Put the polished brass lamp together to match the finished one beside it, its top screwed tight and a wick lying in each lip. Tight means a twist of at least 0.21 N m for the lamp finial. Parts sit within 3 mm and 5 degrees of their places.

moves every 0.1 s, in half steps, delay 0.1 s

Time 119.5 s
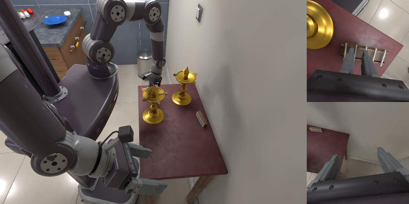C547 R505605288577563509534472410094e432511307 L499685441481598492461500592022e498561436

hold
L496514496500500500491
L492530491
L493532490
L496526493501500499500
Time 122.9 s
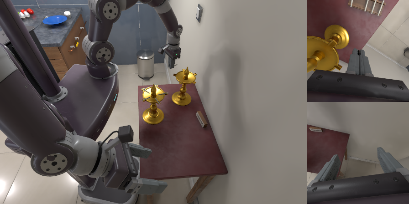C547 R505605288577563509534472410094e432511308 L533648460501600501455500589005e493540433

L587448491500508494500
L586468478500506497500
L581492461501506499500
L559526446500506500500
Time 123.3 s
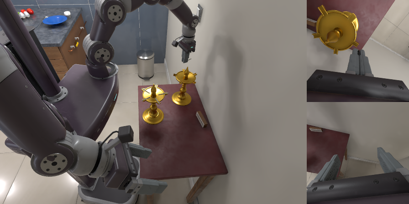C547 R505605288577563509534472410094e432511308 L552638458503600501460500592005e500541430

L534550439497504503500
L512550451497502503500
L500536467499500501500
L495518483
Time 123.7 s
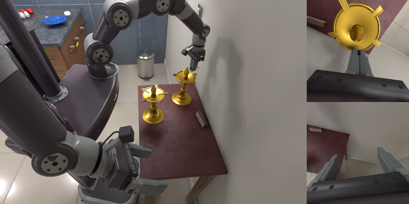C547 R505605288577563509534472410094e432511308 L561646447500600501463500593005e508549426

L496506493
hold
hold
L492508497
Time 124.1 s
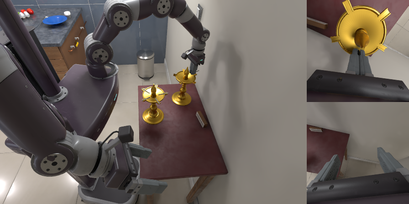C547 R505605288577563509534472410094e432511308 L561649445500600500463500593005e509550425

L487518495
L489518497
L493514498
L496508498
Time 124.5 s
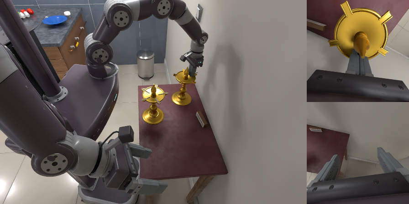C547 R505605288577563509534472410094e432511307 L560652445500600500463500593005e509551425

hold
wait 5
L497496500
hold
hold
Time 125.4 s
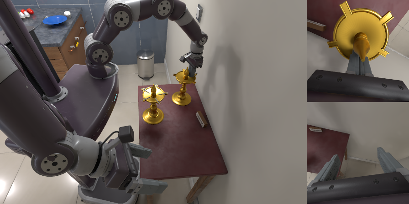C547 R505605288577563509534472410094e432511307 L560653445500600500463500593005e509551425

hold
L499498499500502500510
L499498499500502500506
L497498500500500500500
hold
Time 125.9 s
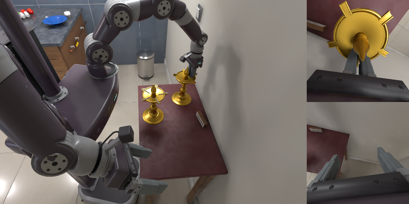C547 R505605288577563509534472410094e432511307 L560653444500600500463500593011e509551425

hold
hold
L499474499
L501454504
L507450526500500497500
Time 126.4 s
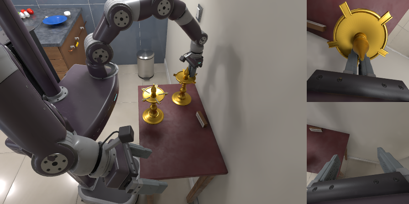C547 R505605288577563509534472410094e432511307 L560651445500600500463500593011e509550425

L512460554500500494511
L506480584500500492500
L494502600500500489500
L480514602500500489500
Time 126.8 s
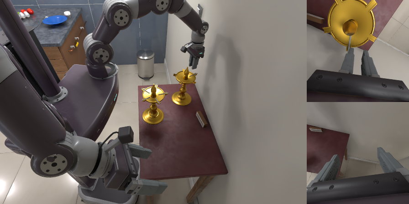C547 R505605288577563509534472410094e432511307 L562643455504600500463501593022e507549430

L466520593499500493500
L442530567496500498500
L418542535493500507500
L404544501490498512500
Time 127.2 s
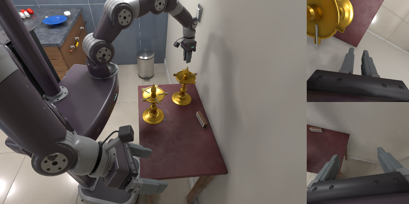C547 R505605288577563509534472410094e432511307 L554648475509600498463505593022e503553441

L402544479489498515500
L402544467488500516500
L403546462486500518500
L407546455486500518500
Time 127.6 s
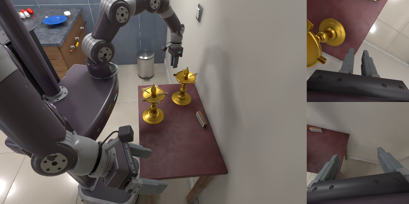C547 R505605288577563509534472410094e432511307 L534658472499599489462510592022e497553445

L412548445486502518500
L421550437486502518500
L428550430486502518500
L440548422488502516500
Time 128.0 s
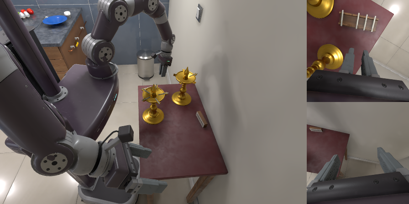C547 R505605288577563509534472410094e432511308 L515669461487597479461514591022e495555446

L448548417489504515500
L459548410490504512500
Re501500499 L468544412491504511500e520536471
L478532431494502508500
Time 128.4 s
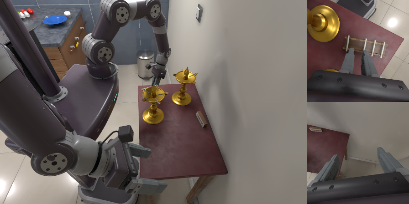C547 R505605288577563509534472410094e432511308 L504680444475593471462518591022e499562443

L486520453496502504500
L494508476497500503500
L496502493
hold
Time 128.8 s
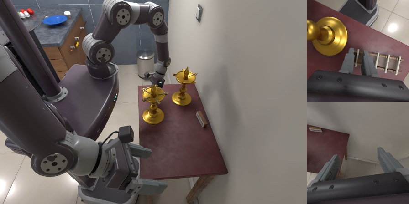C547 R505605288577563509534472410094e432511307 L501685433470590469462519591022e502567439

hold
L500512500500500500491
L500526497
L500528497
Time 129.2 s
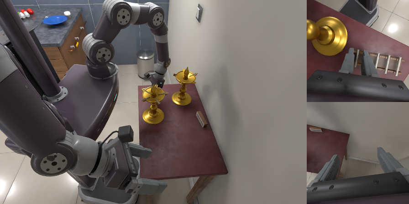C547 R505605288577563509534472410094e432511307 L501686433470590469462519590020e502568439

L500524497
L500520497
L500514497
L499506499
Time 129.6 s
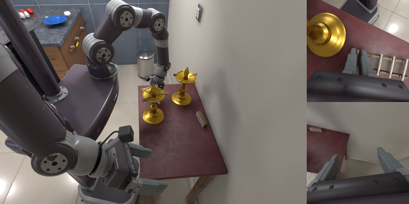C547 R505605288577563509534472410094e432511307 L501692432470590468462519590013e504573440

L499502499
hold
L499498499500500497487
hold
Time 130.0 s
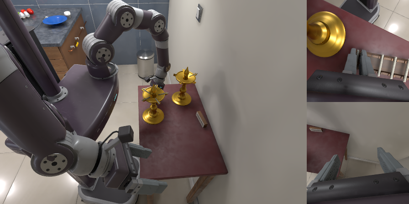C547 R505605288577563509534472410094e432511307 L501693432470590469462519590013e504574440

L497500500500500500500
hold
hold
hold
